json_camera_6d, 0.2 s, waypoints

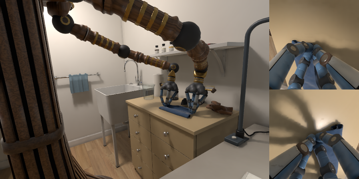R 379 134 883, -18 98 4, -95 -18 25, 0, tips 0 -7 182, 14 2 181, 2 10 184, -12 1 182. L 247 113 1044, -17 98 4, 25 1 97, 0, tips 0 7 182, 14 -1 180, 4 -11 181, -10 -2 183. Base. Camera 494, -7 -98 -18
{"right": {"position": [0.379, 0.134, 0.883], "rotation": [-0.257, -0.005, -0.966, -0.950, -0.180, 0.254], "gripper": 0.000, "thumb": [0.000, -0.007, 0.182], "index": [0.014, 0.002, 0.181], "middle": [0.002, 0.010, 0.184], "ring": [-0.012, 0.001, 0.182]}, "left": {"position": [0.247, 0.113, 1.044], "rotation": [-0.951, -0.178, 0.251, 0.254, 0.010, 0.967], "gripper": 0.000, "thumb": [0.000, 0.007, 0.182], "index": [0.014, -0.001, 0.180], "middle": [0.004, -0.011, 0.181], "ring": [-0.010, -0.002, 0.183]}, "base": [0.000, 0.000, 0.000]}

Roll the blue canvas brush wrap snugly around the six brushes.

{"right": {"position": [0.379, 0.137, 0.884], "rotation": [-0.248, -0.018, -0.969, -0.951, -0.187, 0.247], "gripper": 0.000, "thumb": [0.000, 0.013, 0.172], "index": [-0.011, 0.000, 0.167], "middle": [0.000, -0.018, 0.168], "ring": [0.014, 0.000, 0.166]}, "left": {"position": [0.247, 0.117, 1.045], "rotation": [-0.950, -0.185, 0.250, 0.253, 0.012, 0.968], "gripper": 0.000, "thumb": [0.000, -0.013, 0.172], "index": [-0.008, 0.001, 0.167], "middle": [0.000, 0.014, 0.166], "ring": [0.017, 0.000, 0.168]}, "base": [0.000, 0.000, 0.000]}
